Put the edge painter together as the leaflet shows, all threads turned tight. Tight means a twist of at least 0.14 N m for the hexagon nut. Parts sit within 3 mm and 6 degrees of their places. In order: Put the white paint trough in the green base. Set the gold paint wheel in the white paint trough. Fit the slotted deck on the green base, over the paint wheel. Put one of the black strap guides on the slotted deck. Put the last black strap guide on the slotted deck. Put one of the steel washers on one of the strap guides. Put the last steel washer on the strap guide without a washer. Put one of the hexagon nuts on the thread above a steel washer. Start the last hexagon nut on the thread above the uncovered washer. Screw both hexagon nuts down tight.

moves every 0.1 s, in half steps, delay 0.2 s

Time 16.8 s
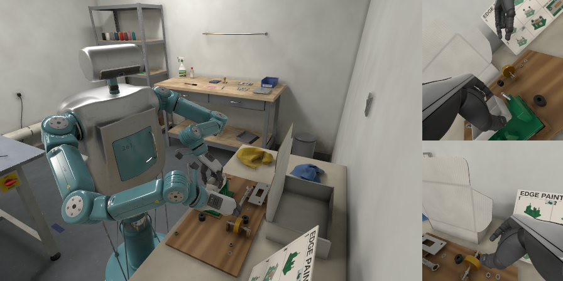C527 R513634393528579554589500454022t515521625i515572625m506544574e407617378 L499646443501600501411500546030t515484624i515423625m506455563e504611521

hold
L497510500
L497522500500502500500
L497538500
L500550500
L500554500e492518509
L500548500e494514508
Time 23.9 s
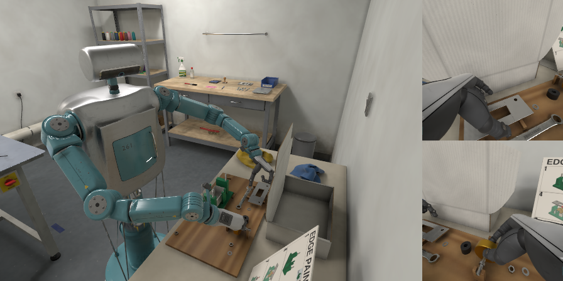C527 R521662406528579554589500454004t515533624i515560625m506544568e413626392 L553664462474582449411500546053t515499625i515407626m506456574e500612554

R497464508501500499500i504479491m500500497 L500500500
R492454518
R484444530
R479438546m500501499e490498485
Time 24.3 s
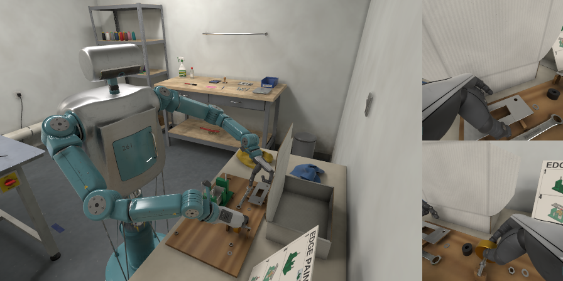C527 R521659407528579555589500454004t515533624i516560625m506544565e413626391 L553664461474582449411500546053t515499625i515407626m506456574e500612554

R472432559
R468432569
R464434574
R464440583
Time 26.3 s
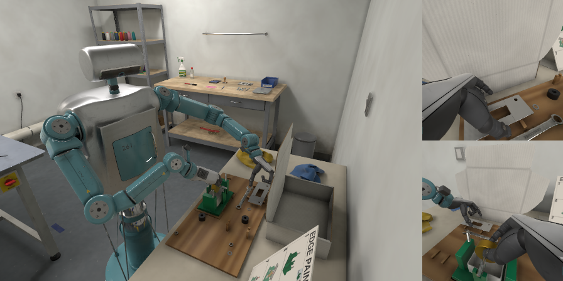C527 R501648449528579555589500454004t515533624i516560625m507545563e406636398 L553664461474582449411500546053t515499625i515407626m506456574e500612554

hold
R499508501500504500500
R497520503499506499500
R497524503
R499520501
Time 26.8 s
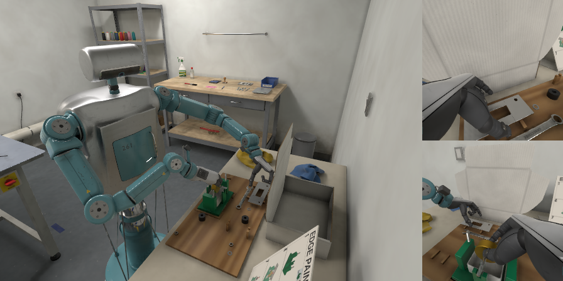C527 R502649449529579554589500453004t515533624i516560625m507545563e406637399 L553664461474582449411500546053t515499625i515407626m506456574e500612554

R500518500
R500514500
R499508499
hold
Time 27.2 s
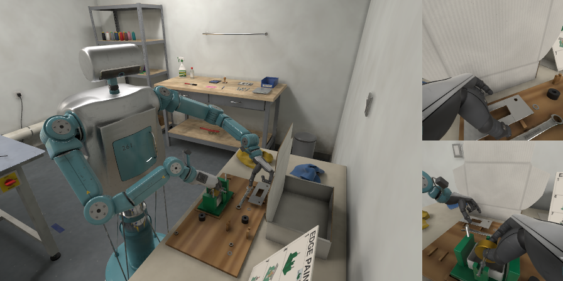C527 R501654450530579554588499452004t515533624i516560625m507545563e404639400 L553664461474582449411500546053t515499625i515407626m506456574e500612554

hold
hold
R500500500t502511497i501489497 L499506499
Rt499500500i500499500 L499516499
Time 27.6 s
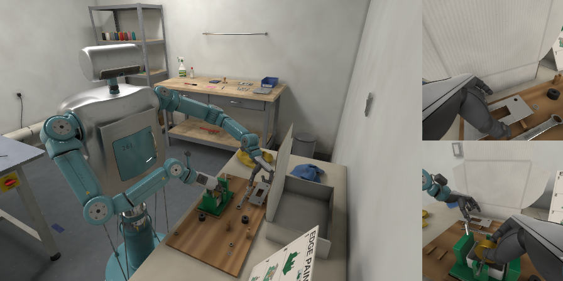C527 R501656450530579554588499452004t516533624i516560625m507545563e404639401 L553664461474582449411500546053t515499625i515407626m506456574e500612554

Rt500499500i500501500 L499526499
R500498500500502500500t500499500i500501500 L499532499499500501500
R500488500t500498500i500502500 L499530501
R500472500t500501500i500499500 L499520501t500498500i500502500
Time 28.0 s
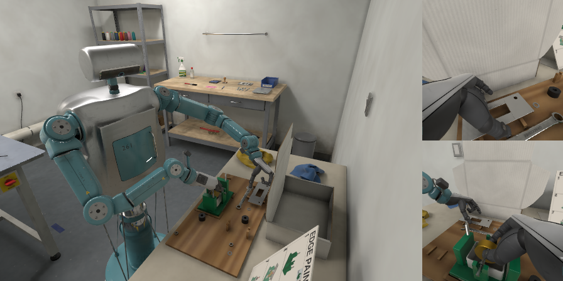C527 R501655450530579554588499452007t515531625i516562626m507545563e404639401 L553667461474582449411500546053t515499625i515407626m506456574e500614553

R495448494501502499500t500495499i500504499m500500501e512484487 L500508500t500496500i500504500
R488428484504506499500t500490500i500510500m500498504e511482479
R474428456504510499500t500486500i499514500m500499504e492486467 Lt500496500i500504500
R461442433506512498500m500498508e469492456 L500500500t500496500i500504500
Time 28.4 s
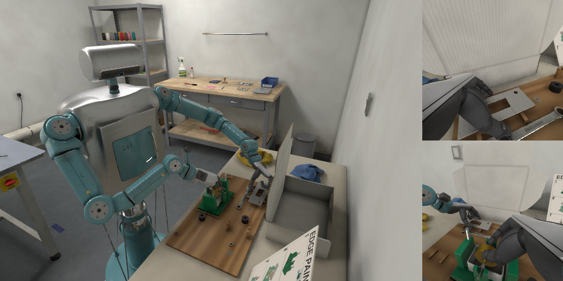C527 R501649449531578554587499451008t515530625i516563625m507545563e405638400 L552672461474582449411500546051t515498625i515409626m506456574e499616552

R452482419506512498500i500506500m500500506 Lt500496500i500504500
R451526418506512498500m500500506 Lt500496500i500504500
R460564434506514495500 Lt500497500i500504500
R472588453506514495500 Lt500497500i500504500
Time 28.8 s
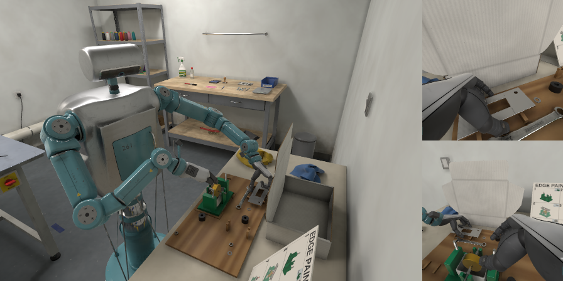C527 R494638437537576554583499444027t515517625i515576625m507543571e399636391 L552672461474582449411500546043t515493625i515414626m506456574e499616552

R483596472506512498500 Lt500497500i500504500
R490590485504510499500e452524518 Lt500497500i500500499
R495568494503508497500e469518517 Li500504500
R497542497501506499500 Lt501489499i501512499m500500498
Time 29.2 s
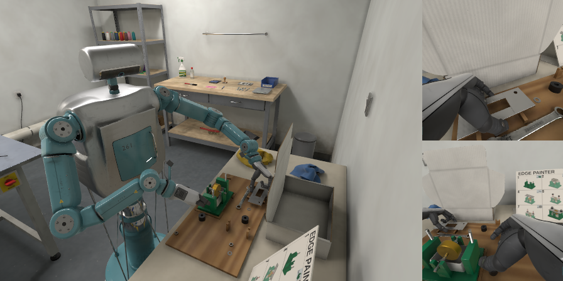C527 R488654426544572553577500436029t515516624i515577626m507543574e382643391 L552672461474582449411500546039t515491625i515417626m506456574e499616552

R500520500 Lt502481498i502520498m500500497
Lt502480497i502521497m500500497
Lt501478497i502522496m500500497
Lt501478497m500500497
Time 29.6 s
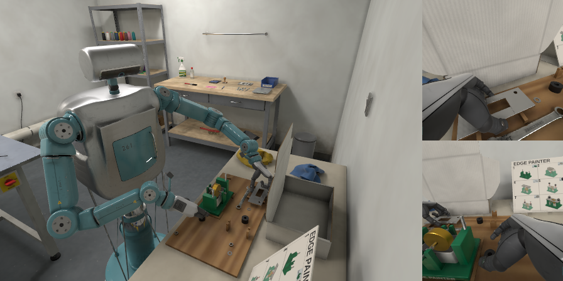C527 R487665425547571553574500433029t515516624i515577626m507543574e377646393 L552672461474582449411500546036t515489624i515419625m506456572e499616552

L500498500m500500497
L500486500m500500497e504488504
L496472498e505480512
L475452490m500500497
L447440483
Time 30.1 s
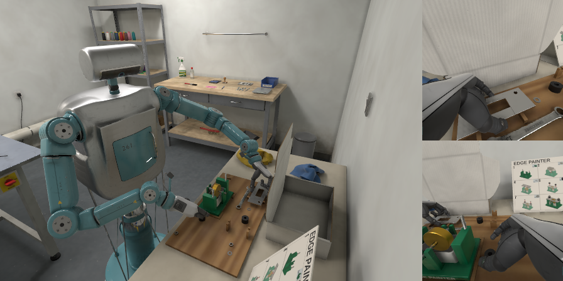C527 R487665425547571552574500433029t515516624i515577626m507543574e377646394 L552671461473582449411499546036t514489624i515420625m506456568e499615552

L428430476t503478497m500500497
L417432470
L411438466
L410440468m500499499
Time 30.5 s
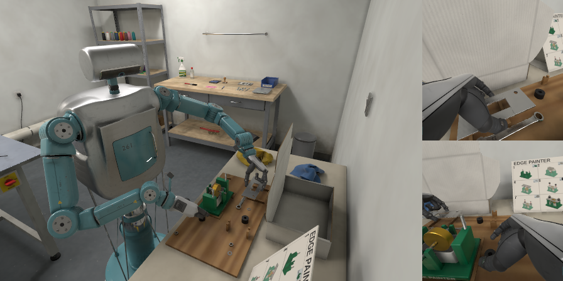C527 R487665425547571552574500433029t515516624i515577626m507543574e377646394 L543660458474582449411500546036t514489624i515420625m506456565e500610557

L414444469
L422452473
L445466480
L468480488
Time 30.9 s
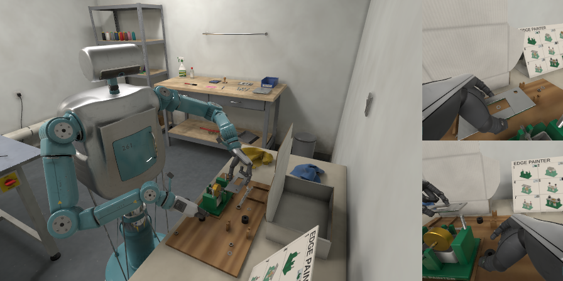C527 R487665425547571552574500433029t515516624i515577626m507543574e377646394 L524647451474582449411500545036t514489624i515420625m506455563e499610559

L485492495
L493496498
L497498500
hold
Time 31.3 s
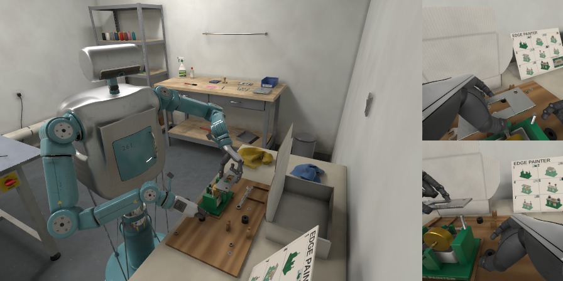C527 R487665425547571552574500433029t515516624i515577626m507543574e377646394 L516643448474582449411500545036t515489624i515420625m506455563e500611557

hold
hold
hold
L490498504
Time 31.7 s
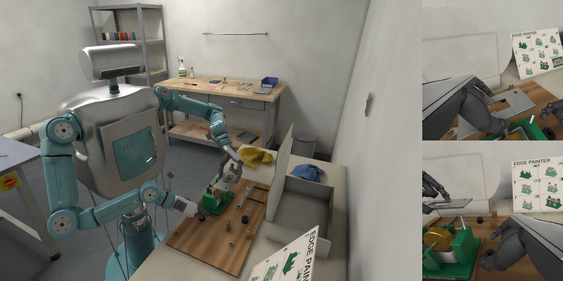C527 R487665425547571552574500433029t515516624i515577626m507543574e377646394 L515643448474582449411500546036t515489624i515420625m506455563e500611557

L475500508
L455502513501500499500
L444502515
L451502514
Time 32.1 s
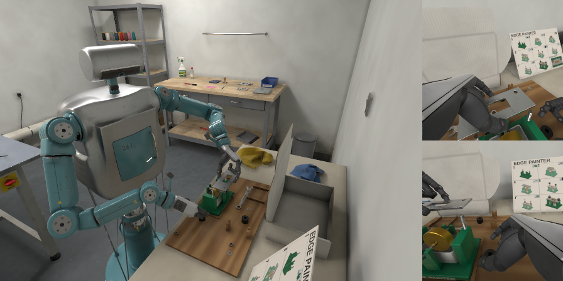C527 R487665425547571552574500433029t515516624i515577626m507543574e377646394 L513643449474582449411500546036t515489624i515420625m506455563e499611558

L467502511
L483502505
L496504501
L500504500
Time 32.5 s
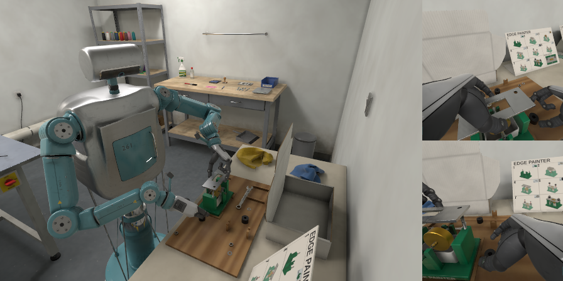C527 R487665425547571552574500433029t515516624i515577626m507543574e377646394 L503643452474582449411500545036t515489624i515420625m506455563e497613560

L500504500t504477497
L500502500
L500502500
L500504500
